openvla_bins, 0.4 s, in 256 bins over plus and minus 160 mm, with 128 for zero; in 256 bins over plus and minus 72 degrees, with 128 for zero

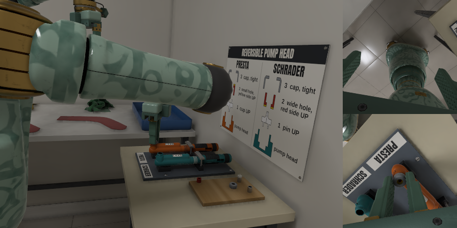R -53 76 774, -6 97 24, 25 -22 94, 19. L -280 -207 820, -6 97 24, 75 20 -63, 110. Base. Camera 330, 6 -97 -24

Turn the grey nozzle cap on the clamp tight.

128 128 128 126 158 136 34 128 128 128 128 128 128 255 128 128 128
